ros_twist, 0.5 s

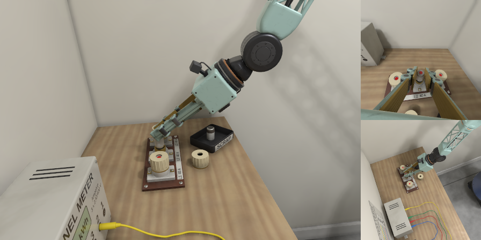R 1016 -234 108, 75 -18 -64, -23 -97 0, 26. Camera 985 364 421, -4 -90 -43, -100 8 -6

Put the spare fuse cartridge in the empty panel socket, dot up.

twist: {linear: {x: 0.000, y: 0.000, z: -0.024}, angular: {x: 0.00, y: 0.00, z: 0.00}}
gripper: {position: 0.015}
